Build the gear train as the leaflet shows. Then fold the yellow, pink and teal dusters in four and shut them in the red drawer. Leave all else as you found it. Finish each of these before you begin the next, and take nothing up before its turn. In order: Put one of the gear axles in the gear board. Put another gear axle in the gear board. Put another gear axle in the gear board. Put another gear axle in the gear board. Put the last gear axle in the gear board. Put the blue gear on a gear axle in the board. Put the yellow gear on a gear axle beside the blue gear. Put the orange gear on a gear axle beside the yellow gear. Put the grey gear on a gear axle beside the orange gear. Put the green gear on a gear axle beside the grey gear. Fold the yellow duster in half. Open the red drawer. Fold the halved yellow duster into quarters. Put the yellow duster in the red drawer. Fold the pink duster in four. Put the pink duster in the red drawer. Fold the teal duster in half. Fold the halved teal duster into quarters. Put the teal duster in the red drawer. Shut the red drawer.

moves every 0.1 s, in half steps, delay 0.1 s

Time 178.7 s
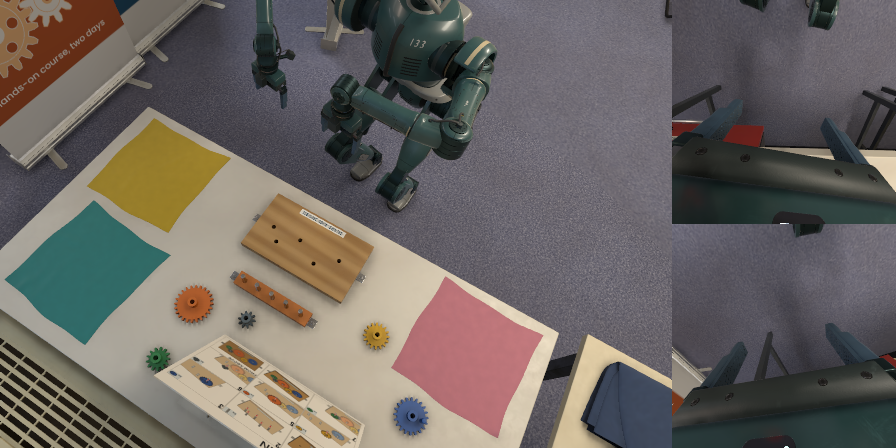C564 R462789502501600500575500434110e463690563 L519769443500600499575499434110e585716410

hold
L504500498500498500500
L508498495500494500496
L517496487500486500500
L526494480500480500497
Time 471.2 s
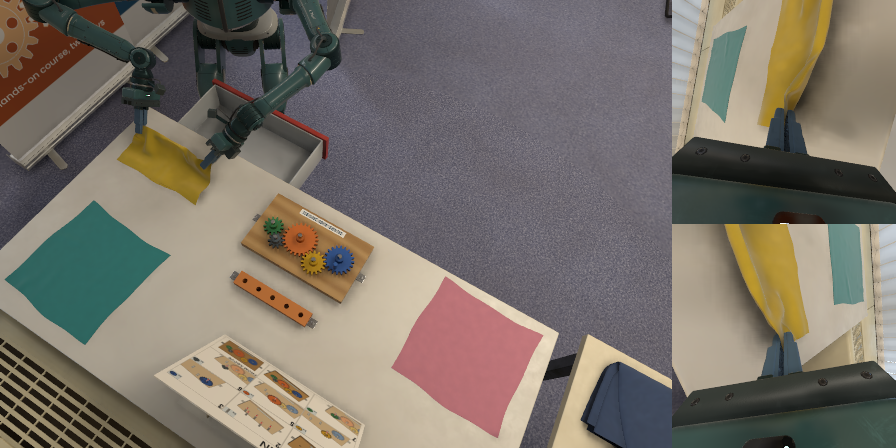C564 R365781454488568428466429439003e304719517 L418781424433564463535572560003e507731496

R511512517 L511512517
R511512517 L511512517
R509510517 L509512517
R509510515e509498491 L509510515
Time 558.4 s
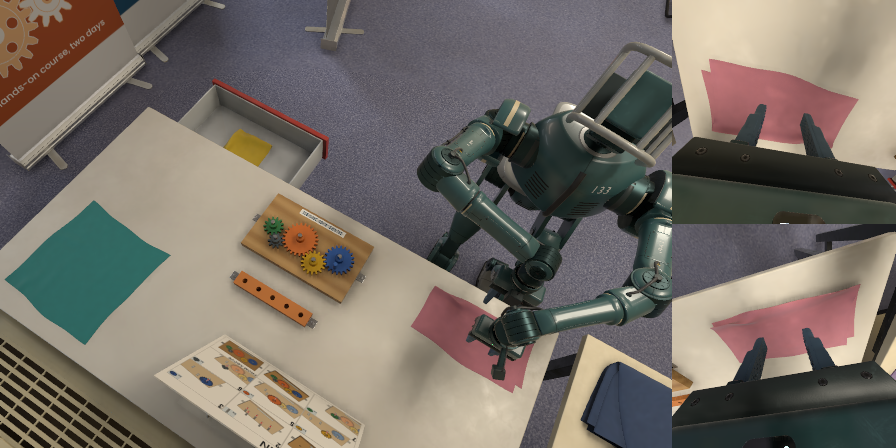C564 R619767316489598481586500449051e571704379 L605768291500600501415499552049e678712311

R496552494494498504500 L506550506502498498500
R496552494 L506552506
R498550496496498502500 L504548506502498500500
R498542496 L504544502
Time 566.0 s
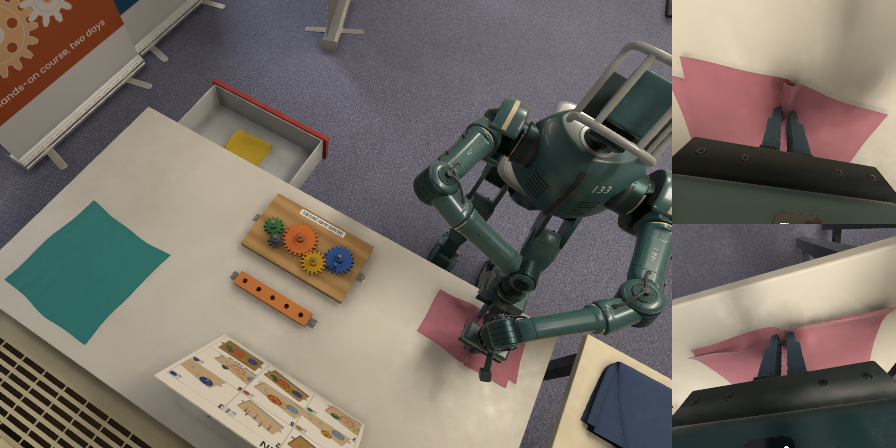C564 R618789315486596477586500450009e571714375 L607789293500600502413499550009e679722308

hold
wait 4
R500502500500500498510 L500502500500500498510
R500498498 L502500498
R504498496502500502500 L504498496502500502500
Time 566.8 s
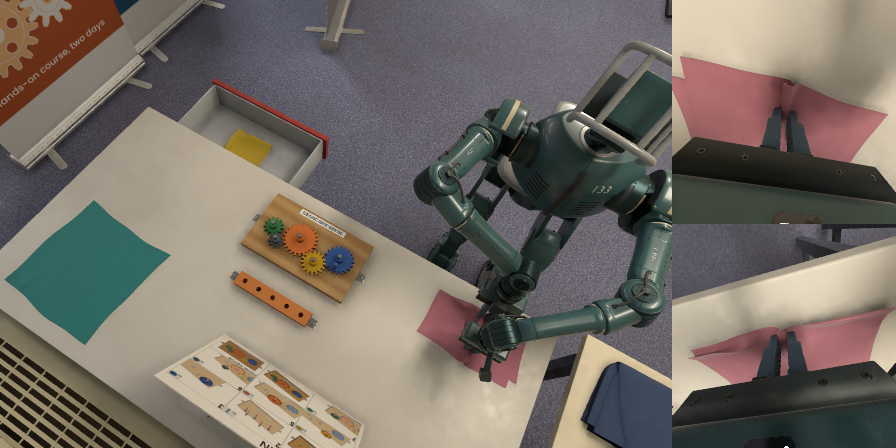C564 R618789315486596476586500450016e571714375 L607789293501600502413500550013e679722308

R506496496504500504500 L508496497504500504500
R506498496 L506498496502500504500
hold
R500502500 L500502500500500500497
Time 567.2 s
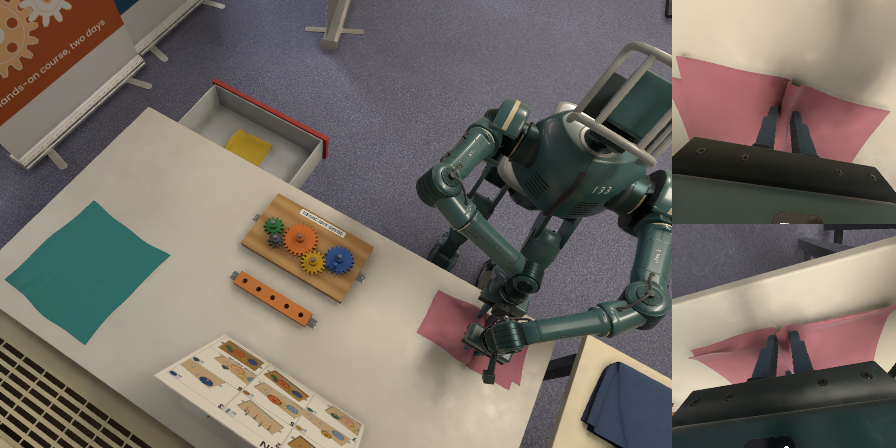C564 R619789314485596478586502450019e573713374 L608789292499600503413497550019e681722306

R500504500 L500504500500500500490
R500506500 L500506500500500500490
R500506500 L500506500500500500490
hold
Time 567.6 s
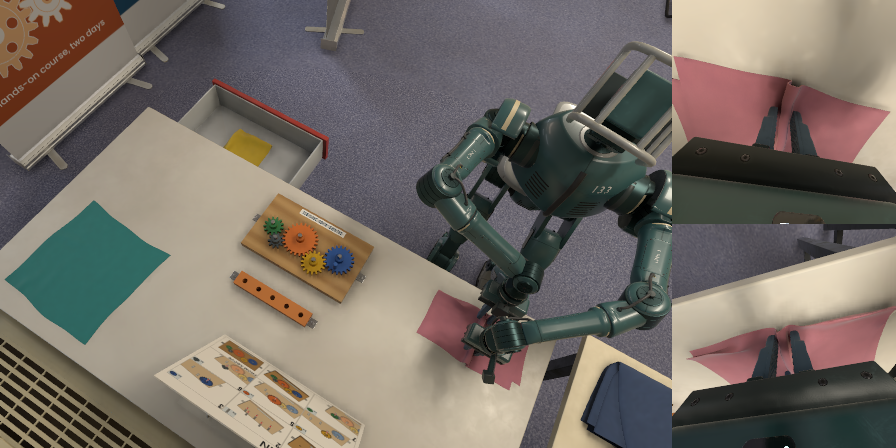C564 R619789314485596478586502450019e573714373 L608789292498600503414497550019e681722306

R500504500500500500491
R498504502500500500491 L498506502502500500494
R494504504500500502492 L496506504502500500495
R492504503502500502494 L494506506500500500494
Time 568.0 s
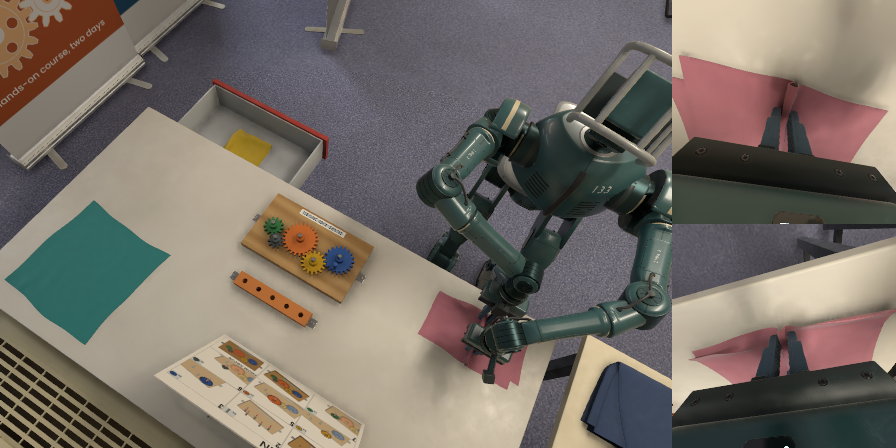C564 R619789314485596478586502450011e573714374 L608789292498600503413497550012e681722306

R492504503502500500495 L492506505500500500495
L494506504500500500495
L496506502502500500495
hold
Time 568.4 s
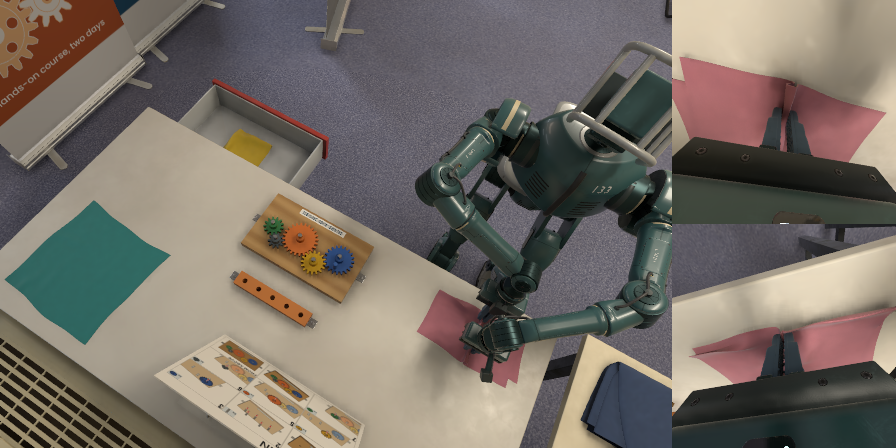C564 R618789314484596478586502450004e572714374 L607789293498600503413497550009e680722307

hold
L500504500500500500508
L500500500500500500510
L498498500500500500507
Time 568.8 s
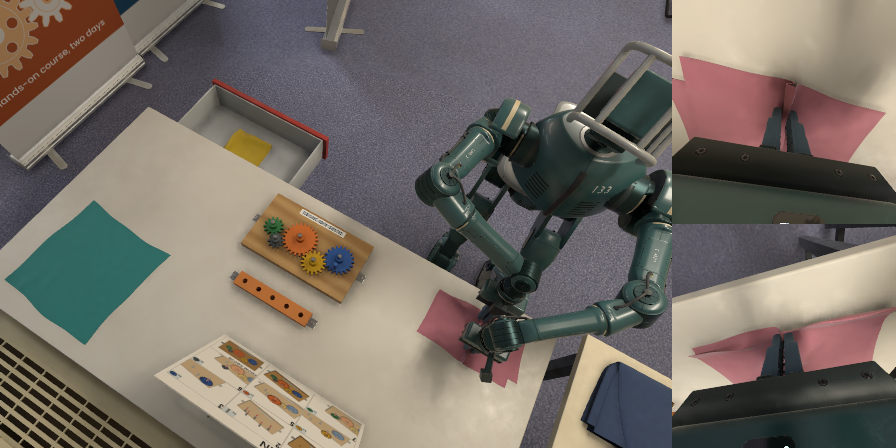C564 R618789314484596478586502450004e572714374 L606789293498600503413497550010e680723307

L498496500500500498504
L494496504498500498500
L492496505498500496509
L492498505498500496500
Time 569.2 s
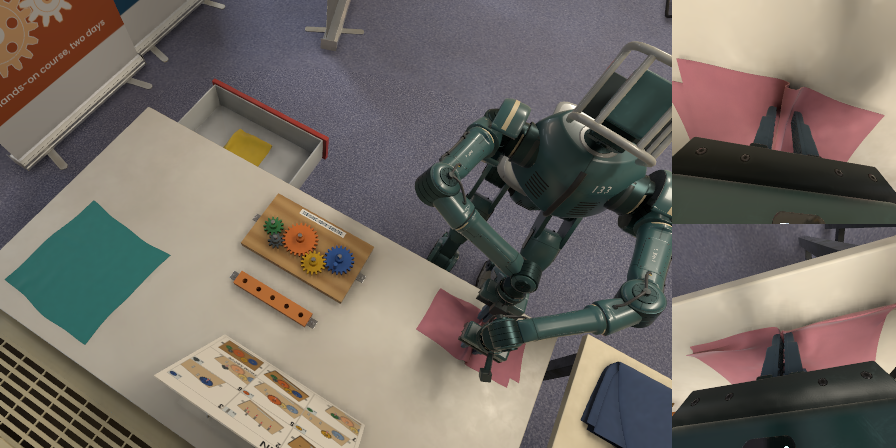C564 R618789315484596478586502450004e572714374 L606789293499600503413498550023e679722308

L494500504498500496500
L496500502
hold
hold
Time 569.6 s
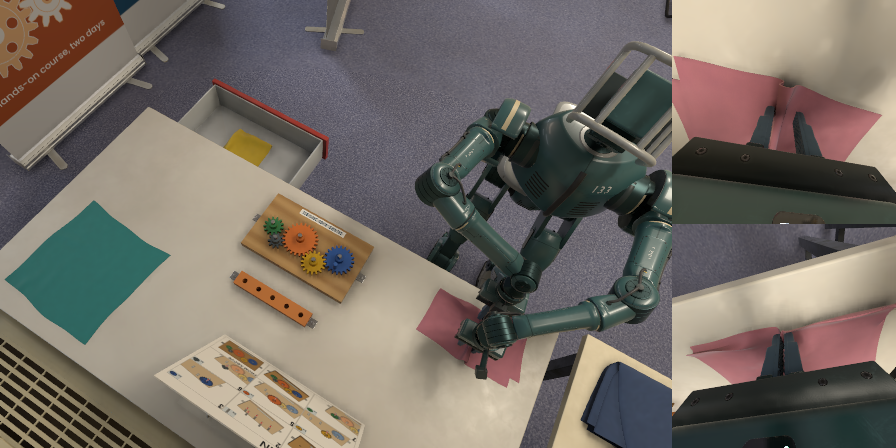C564 R618789315484596478586502450004e572714374 L605788294502600502413501550028e676722310

L500502500
L500504500
L500506498
L500506498
L500506500
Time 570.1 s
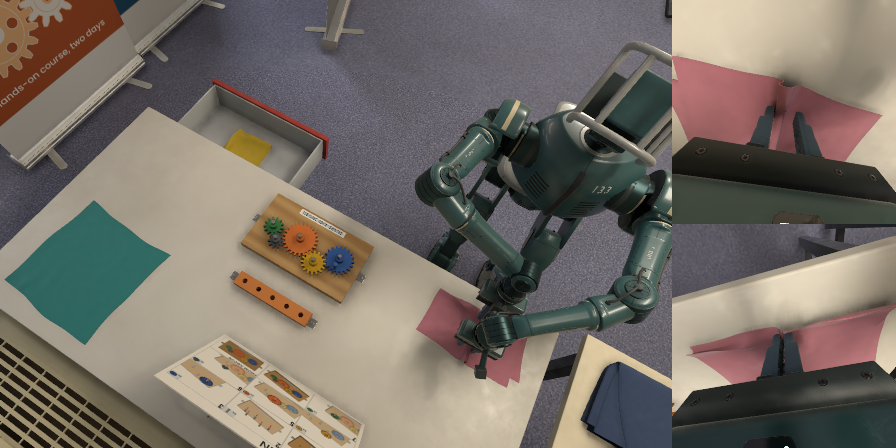C564 R618789315484596478586502450004e572714374 L604789294502600502413501550028e676723310

L500506502
L500506500
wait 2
L500500500
L500496500500500500490
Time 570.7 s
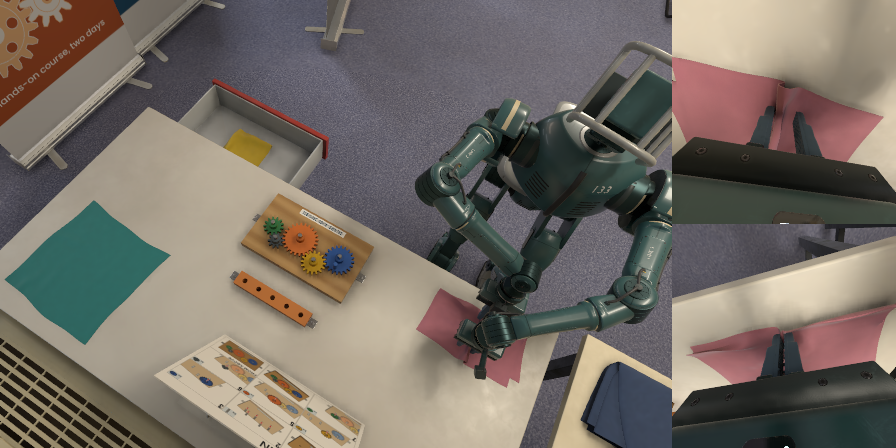C564 R618789315484596478586502450004e572714374 L604789294502600501413501550028e676723310

L504496498
L506498496
L504500496
hold
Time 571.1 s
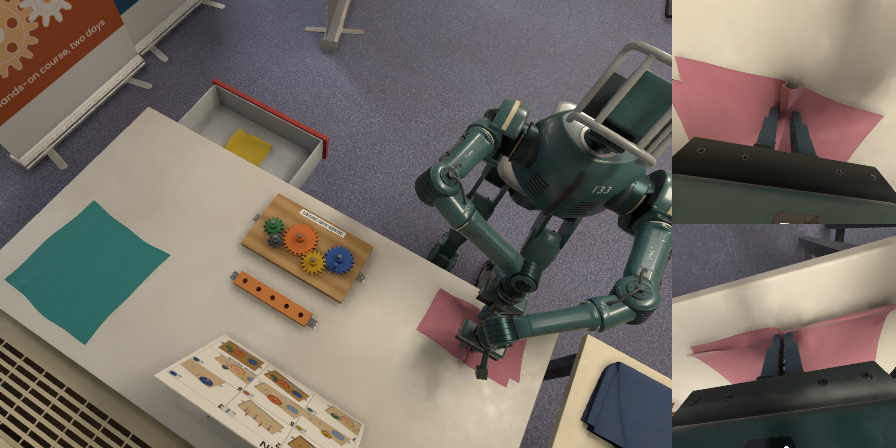C564 R618789315484596478586502450004e572714374 L605789294502600501413501550018e677722309

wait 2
L500502500
L500504500
L500506500
L500506500
hold
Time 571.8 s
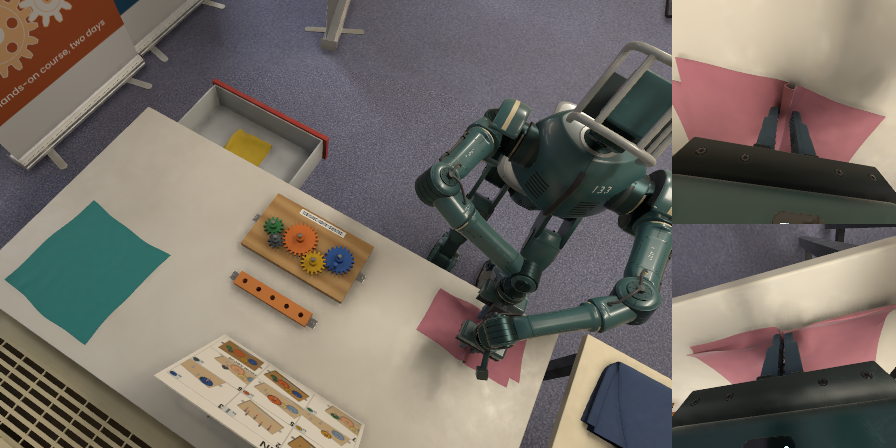C564 R618789315484596478586502450004e572714374 L605789294502600501413501550018e677723309

L500504500500500500493
L502504498
L504504496500500500492
L506504496500500500494
L506504496500500498495
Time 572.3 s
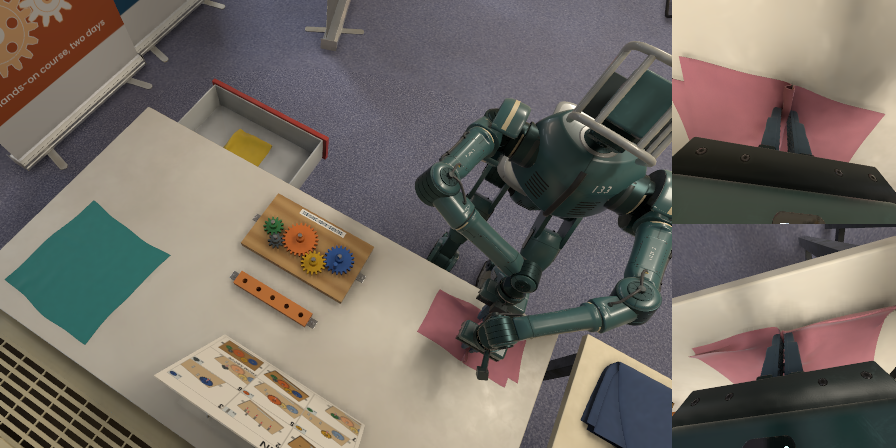C564 R618789315484596478586502450004e572714374 L606789293501600501413501550010e677723309

L504504496500500498495
L502504498500500500495
L502504498500500500495
hold
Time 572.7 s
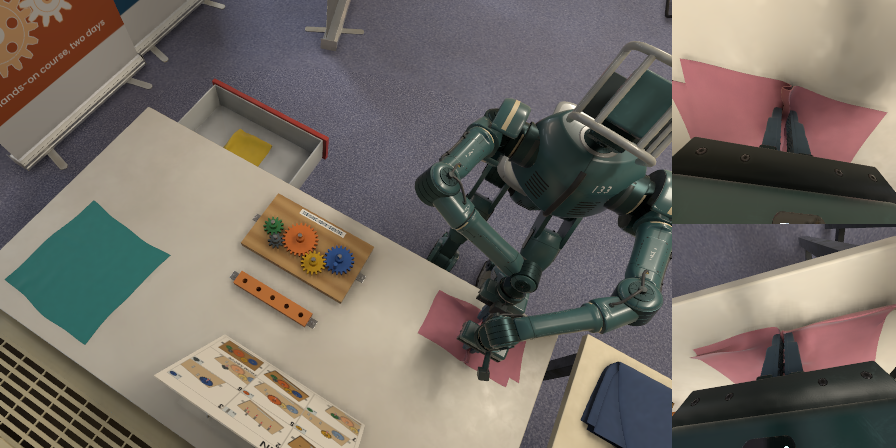C564 R618789315484596478586502450004e572714374 L606789293502600501413501550009e678722308

hold
L500502500500500500505
L500500500500500500510
L502498498502500500508
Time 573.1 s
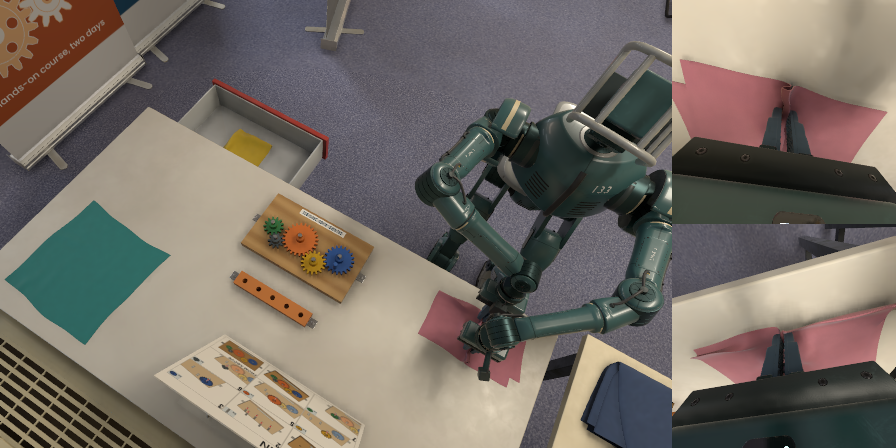C564 R618789315484596478586502450004e572714374 L606789293502600501413501550010e678722308

L500496498502500500507
L498494496
L496492496502500500508
L495492490504500498500
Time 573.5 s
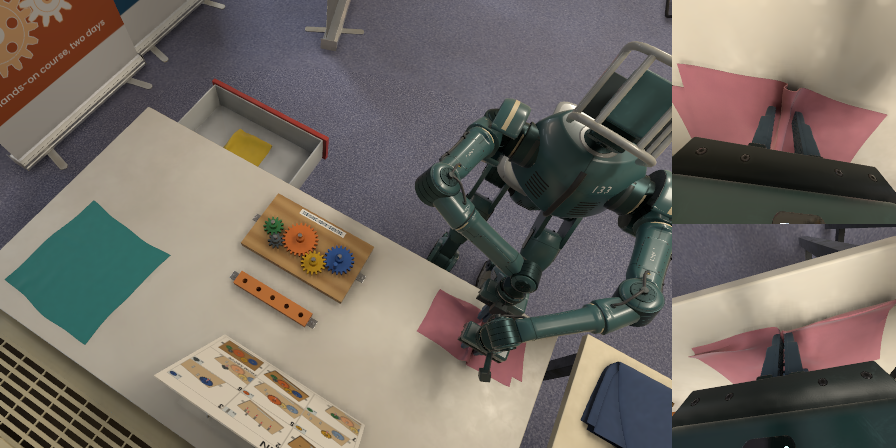C564 R618789315484596478586502450004e572714374 L606789293501600502413500550026e678722308

L493494485504500498503
L493496483504500498500
L493496483504500498500
L491500485504500498500
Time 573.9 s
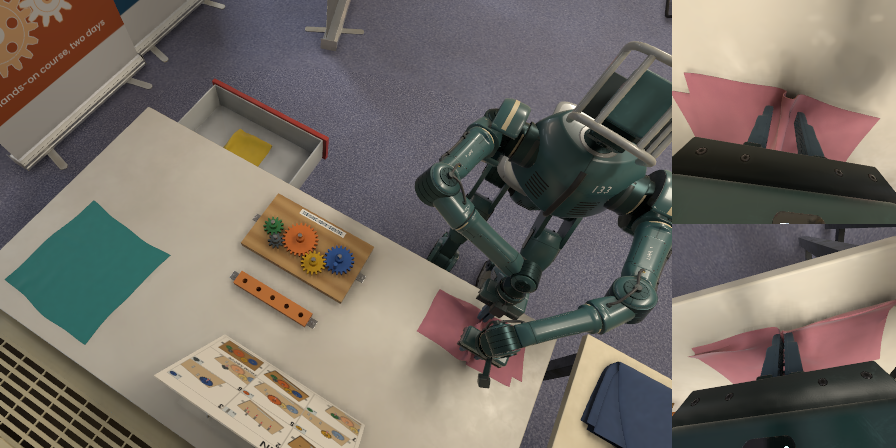C564 R618789315484596478586502450004e572714374 L605787290502600505413500550031e675724310

L491504487504500498500
L493506487504500498500
L493506487504500498500
L496506494
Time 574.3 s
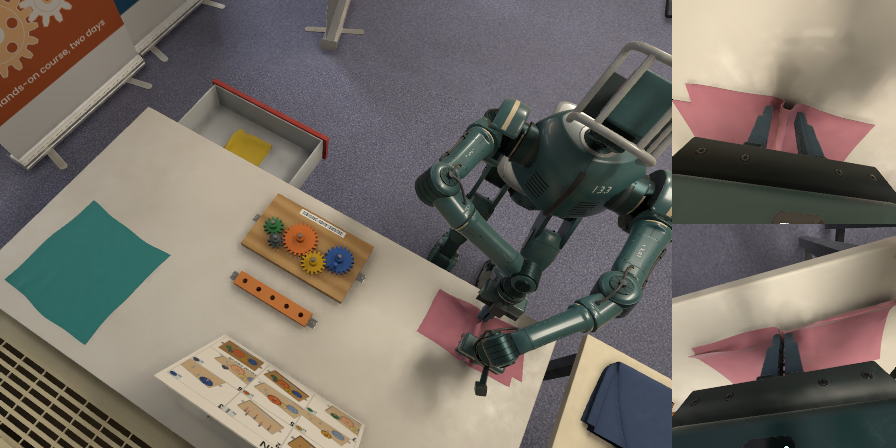C564 R618789315484596478586502450004e572714374 L604787287504600508413499550031e670727314

L498508498
L500510498
L500510498
L500508500
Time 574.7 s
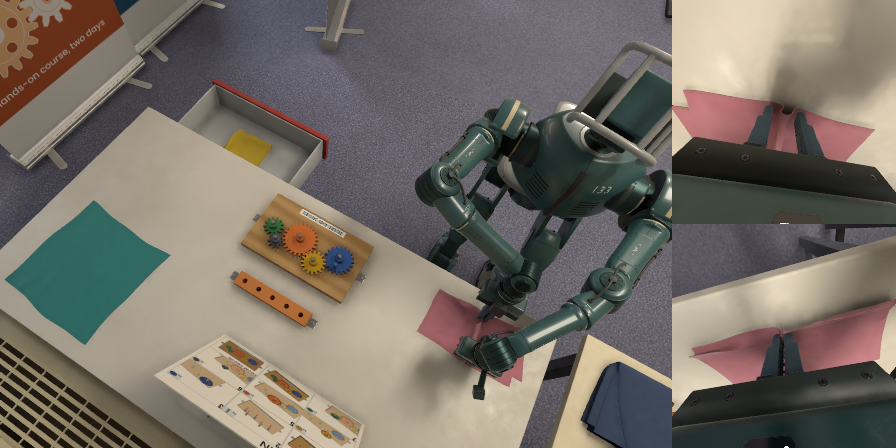C564 R618789315484596478586502450004e572714374 L603789286504599509413499550031e667729316

hold
hold
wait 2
L500506498502500500503
L502506498502500500508
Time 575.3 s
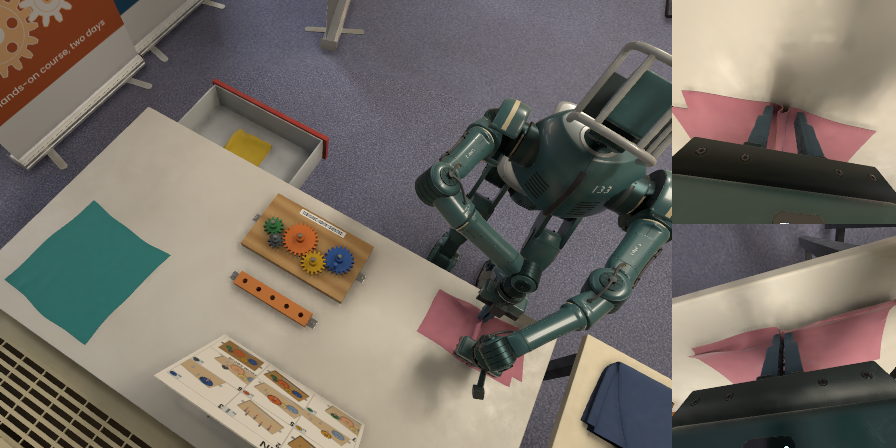C564 R618789315484596478586502450004e572714374 L603789286504600509413499550031e667729316

L504506498
L504506498500500500504
L504506496
L506506496500500500505
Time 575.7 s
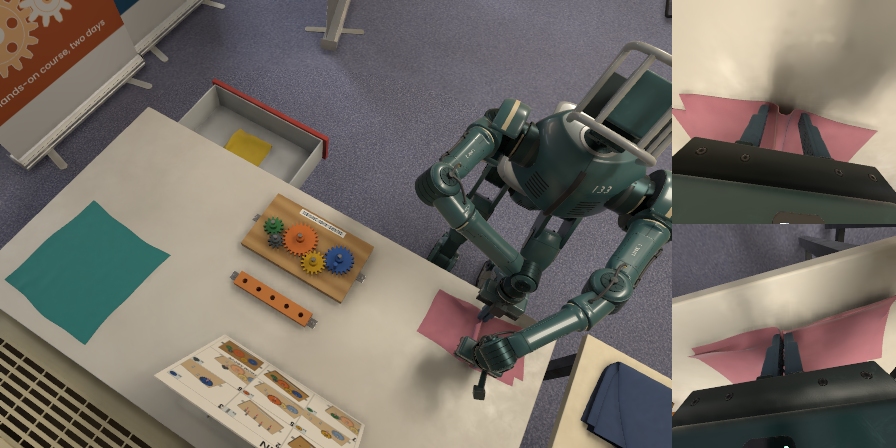C564 R618789315484596478586502450004e572714374 L604789286504600509414499550043e668729316

L506506496
L506506496502500500504
hold
L506506498502500500505
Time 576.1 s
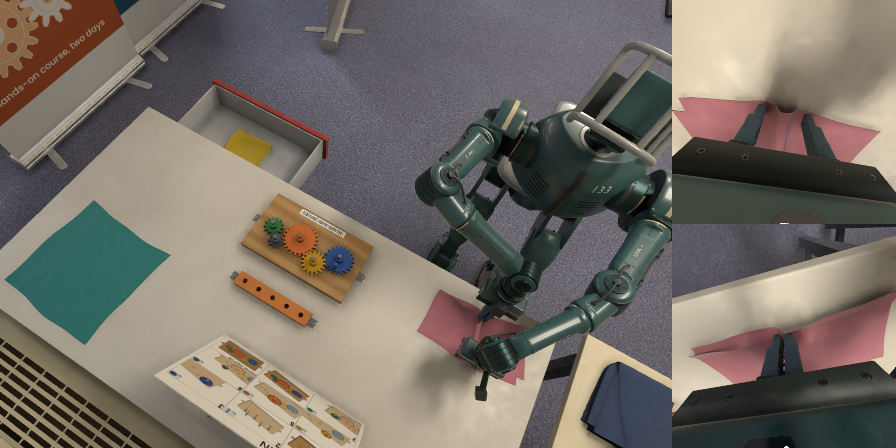C564 R618789315484596478586502450004e572714374 L605789285504600509414499550051e669728315

L506506498
L506506496500500502504
L504506496
L506506496
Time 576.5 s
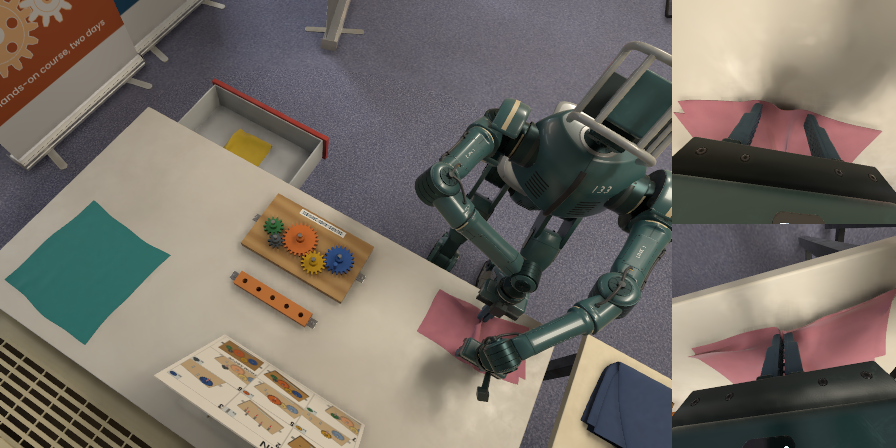C564 R618789315484596478586502450004e572714374 L606789285504600509414499550059e671728313

hold
L504506498
L502506498
L502506498502500500503
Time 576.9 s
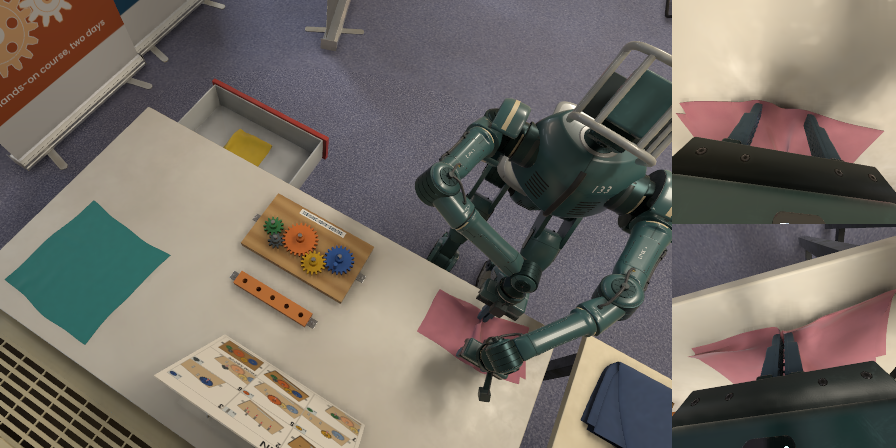C564 R618789315484596478586502450004e572714374 L607789285504600509414499550059e672727312

L500504500
L500500500500500500500
L502494500498500500500
L502488502496500500497
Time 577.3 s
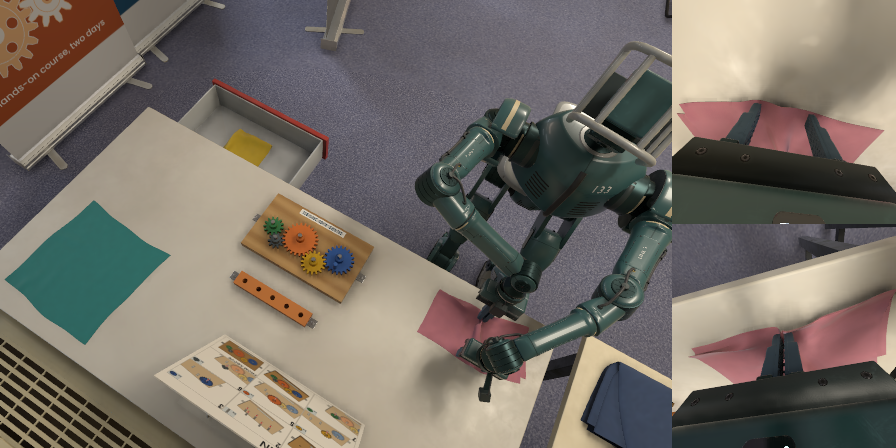C564 R618789315484596478586502450004e572714374 L607789285504600509414499550062e672727312

L502486506
L501488508496500502500
L505494512
L507498519496500502500
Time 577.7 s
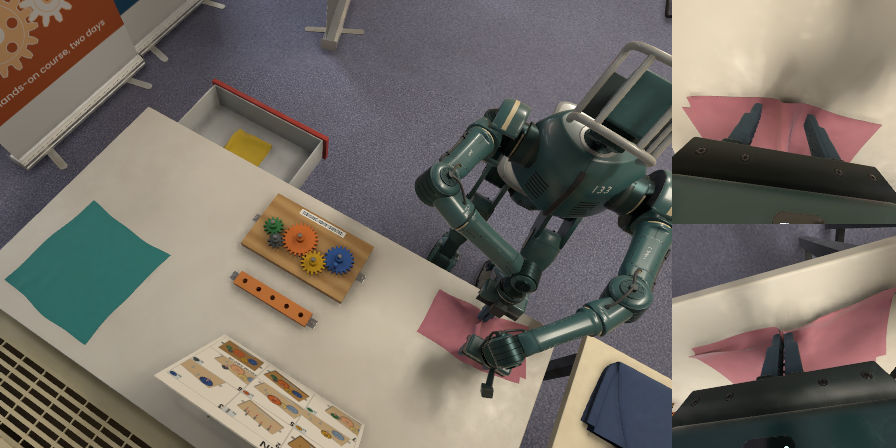C564 R618789315484596478586502450004e572714374 L607786286503600506414500550059e674725311

L506498521496500504500e523476486
L504496520496500504500e523476490
L505498518
L503500514498500502500
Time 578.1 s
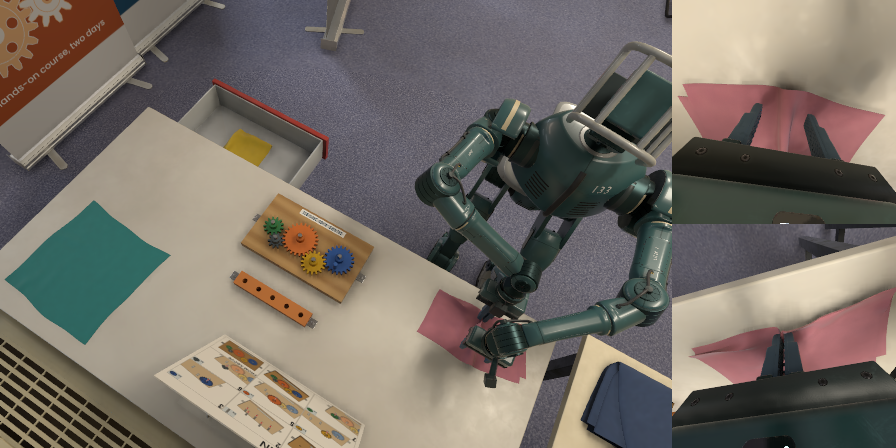C564 R618789315484596478586502450004e572714374 L608786290501600503414500550059e679720308

L504500506
hold
hold
hold
L500500500500500500495
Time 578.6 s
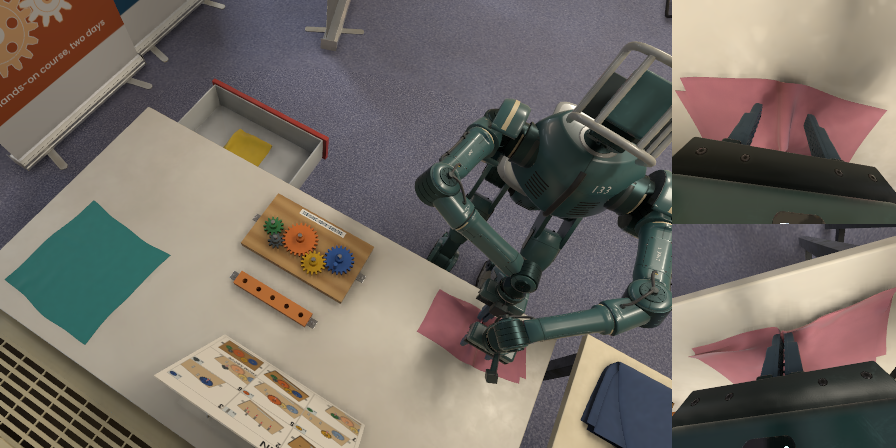C564 R618789315484596478586502450004e572714374 L609786292501600502414500550059e681719307

L500502500500500500489
L502502500
L502504500500500500494
L502502500
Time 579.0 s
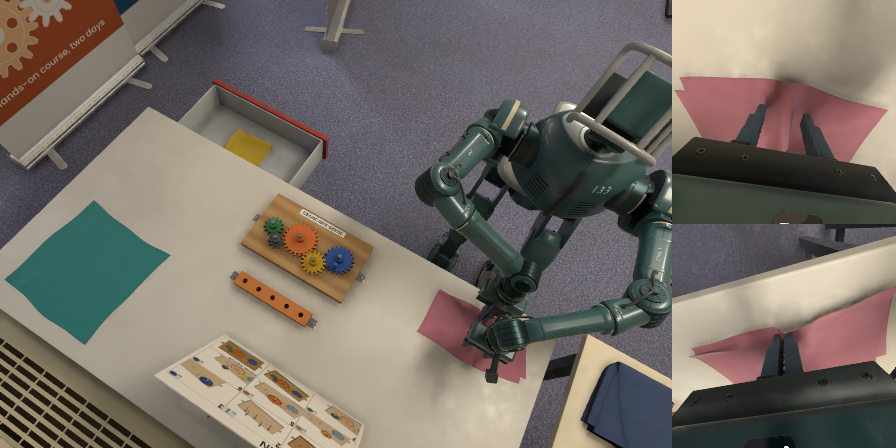C564 R618789315484596478586502450004e572714374 L609786292501600502414500550044e681719307

L502502500
L502502498
hold
L500500500500500500497
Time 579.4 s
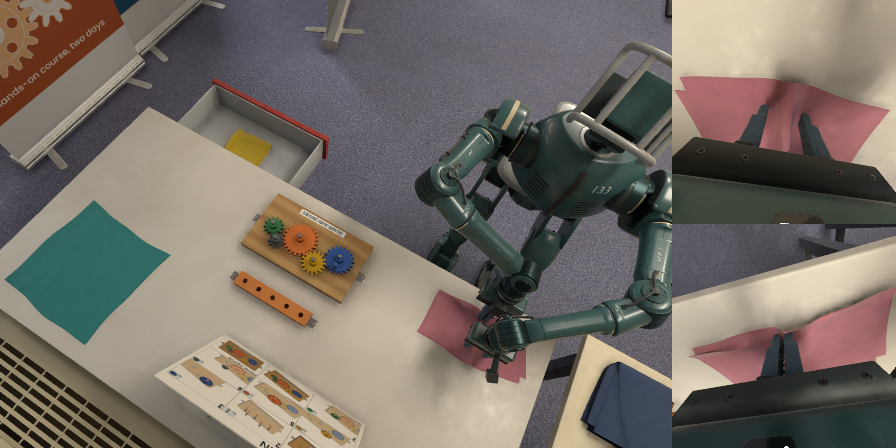C564 R618789315484596478586502450004e572714374 L610786292501600502414500550043e682719306

L502500500
L502502500
L500504500
L500506500
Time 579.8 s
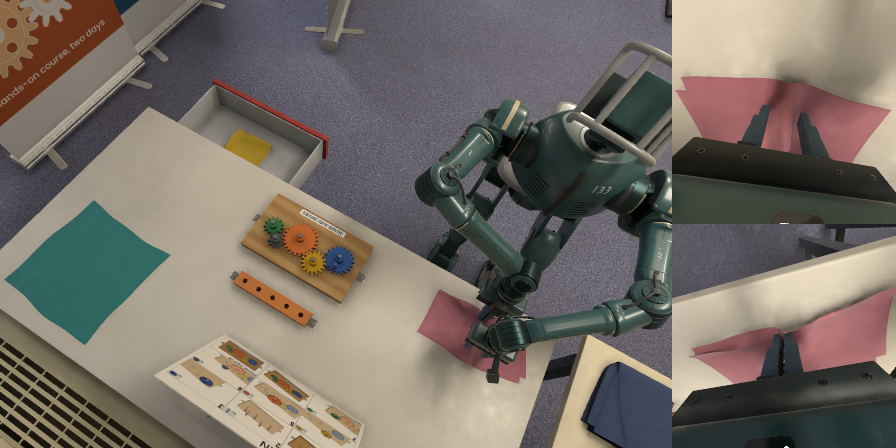C564 R618789315484596478586502450004e572714374 L610787292501600502414500550040e682719306

L500508500
L500510500
L500510500
L500510500
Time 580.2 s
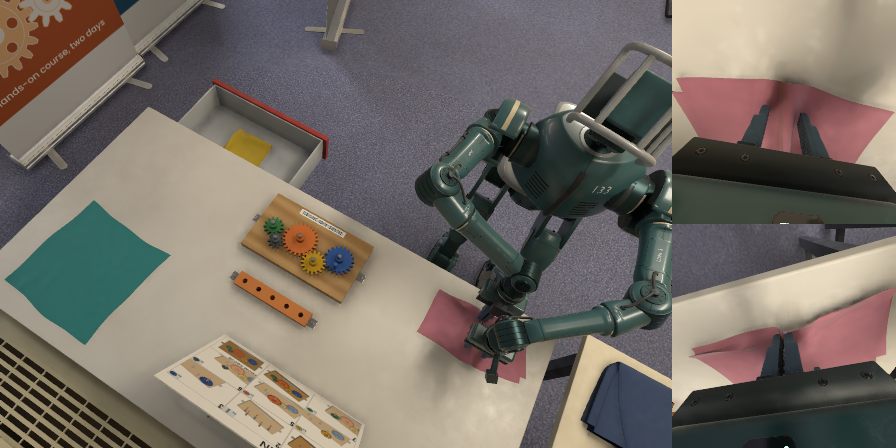C564 R618789315484596478586502450004e572714374 L610788292501600502414500550040e682720306

L500510500
L500508500
hold
L500506500
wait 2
L498506502502500500493
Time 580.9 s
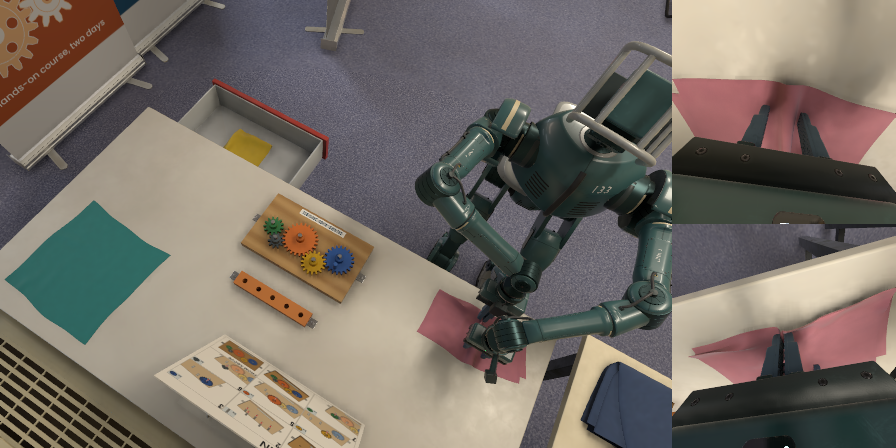C564 R618789315484596478586502450004e572714374 L610789292501600501414500550040e682721306

L496506502502500500490
L496506504
L496506504500500500494
L496506504
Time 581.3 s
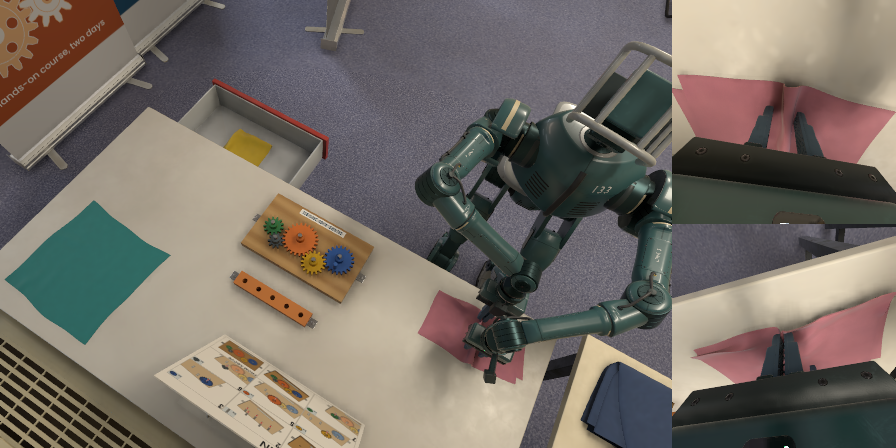C564 R618789315484596478586502450004e572714374 L609789292501600502414500550026e681721306

L496506504502500500496
L496506504
L496506504502500500495
L494506504500500500500
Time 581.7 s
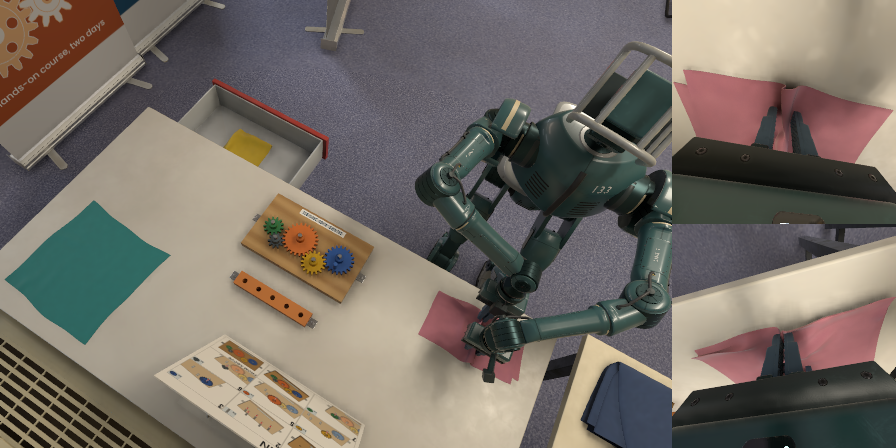C564 R618789315484596478586502450004e572714374 L609789292501600502413500550017e680721307

L494506504500500500495
L496506504
L496506504502500500494
L494506506502500500494
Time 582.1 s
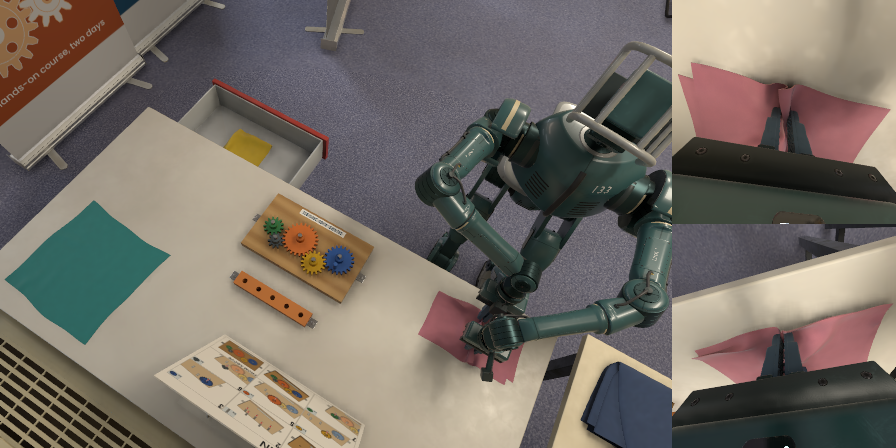C564 R618789315484596478586502450004e572714374 L608789293501600501413500550007e679721307

L494506506
hold
hold
L498506502500500500490
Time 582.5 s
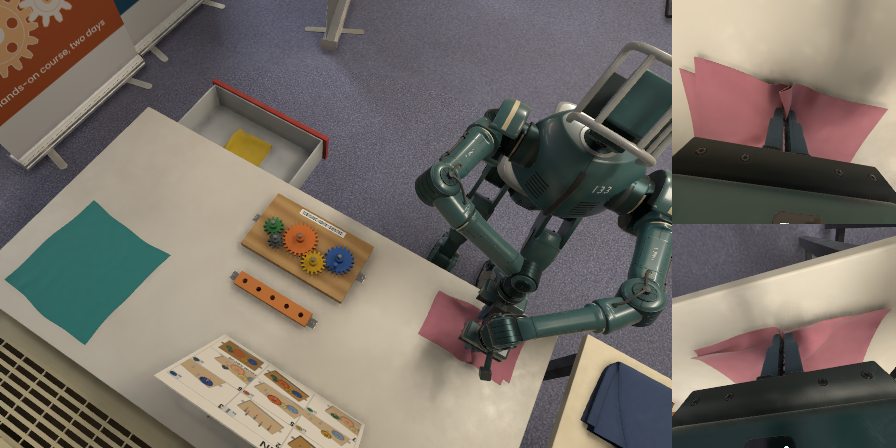C564 R618789315484596478586502450004e572714374 L607789293501600502413500550005e679721308

hold
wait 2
R500502502 L498502500
R500498502 L498500500
R498492502 L500494500
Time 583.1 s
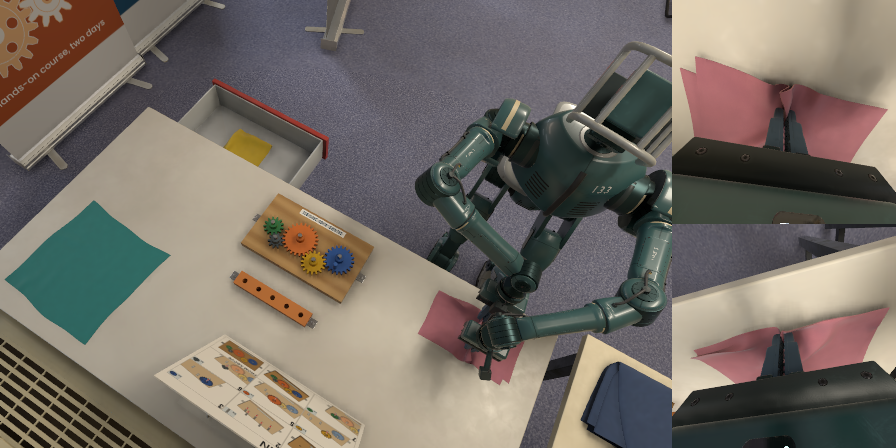C564 R618789315484596478586502450004e572714374 L607789293501600502413500550004e679721308

R500486500498500498500 L500486500
R500480500 L500480500
R500478500 L500478500
R500476500500500498500 L500476500
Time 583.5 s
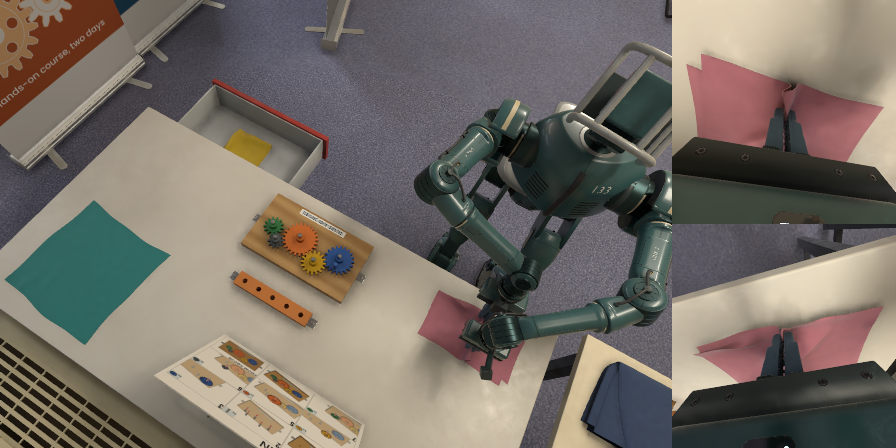C564 R618787315485596477586501450004e571713375 L607787294501600502413500550004e679720308

R500474500 L500474500
R500472500 L500470500
R500468500 L500468500
R500464500498500500500 L500464500498500500500
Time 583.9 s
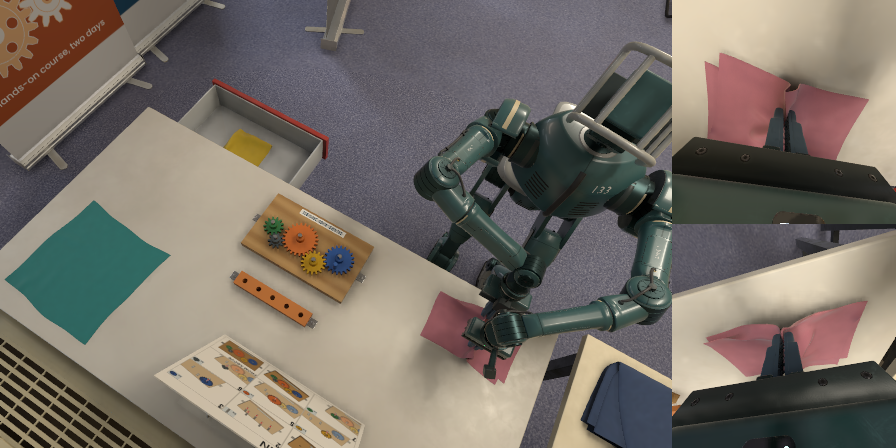C564 R617781315486596477586501450004e571710377 L607781294500600502413500550004e679717308

R500460500 L500460500
R500460502 L500458500
R500458500 L500458500
R500458500e503476508 L500458500
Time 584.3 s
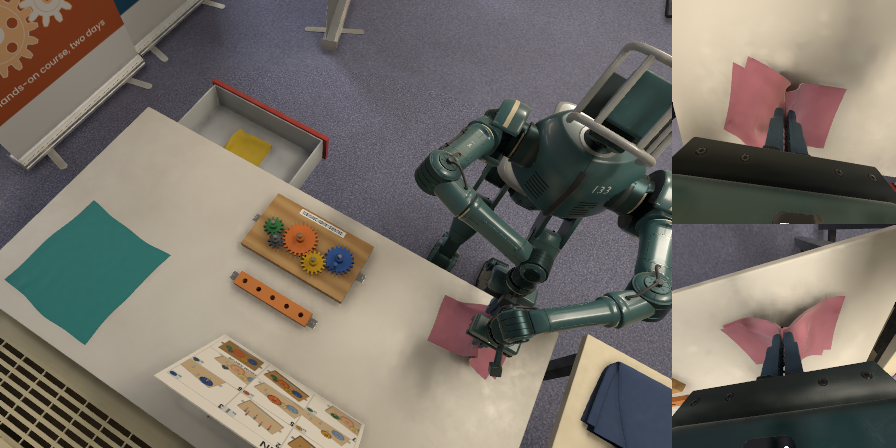C564 R617773315486596476586500450004e571707378 L607773294500600501413500550004e679713309

R500458500e505476508 L500460500
R500460500e503480508 L500460500498500500500
R500458500e503482508 L500460500
R502458500e504482506 L500458500498500502500
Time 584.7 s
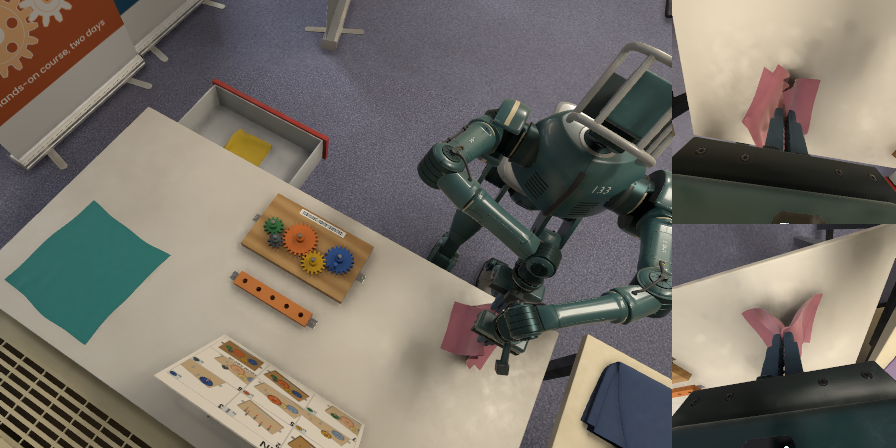C564 R617764315486596476586500450004e571702380 L607764293501600501413500550004e679710310

R502458500e504482506 L500458500
R502460502e503482508 L502460500
R502462504 L502462504
R505462508 L507464511498500500500
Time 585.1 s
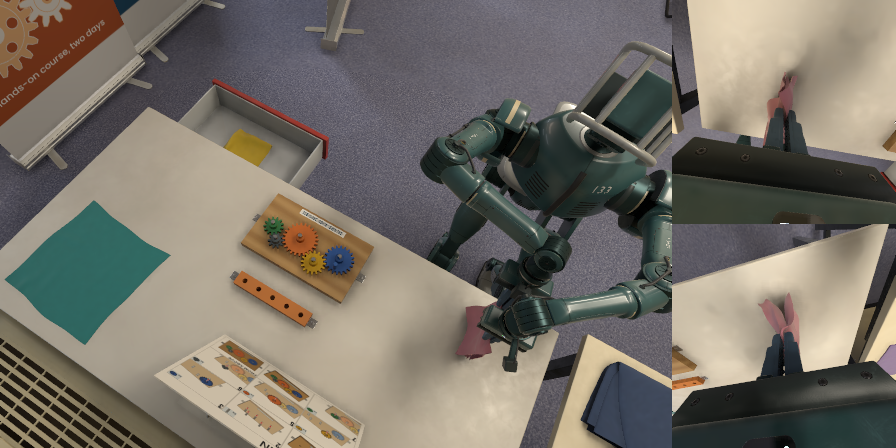C564 R618755315486596476586500450004e572698381 L607756294500600500413500550004e680705312

R511464513 L511466515496500502500
R517470519 L518470521496500502500
R520474526498498500500 L522472526496500502500
R522476530 L524476530496500504500
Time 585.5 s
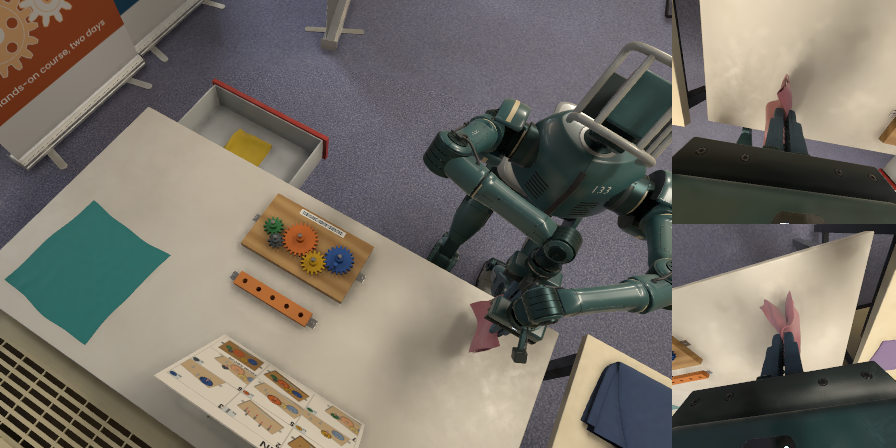C564 R620748317486596476586500449004e573695383 L609748297499600497413500550004e683701312

R523478534 L526480532
R529482536500500502500 L527486534496500502500
R531488539 L529490538496500502500
R533494541 L533494541496500502500
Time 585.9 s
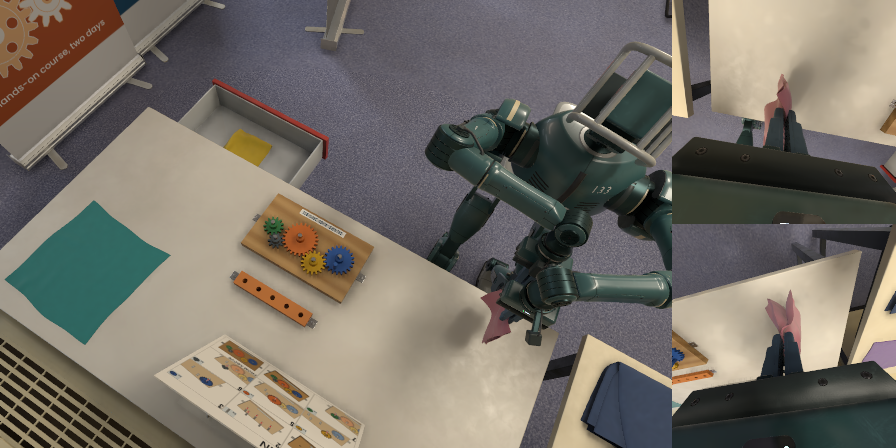C564 R625743324486596475587500450004e574691386 L614744303497600494413500550004e691696310

R533498543500500500500e509480509 L535498541496500502500
R531500539 L531500539496500502500
R527500534498500500500 L525500534
R520500526 L518500523498500502500
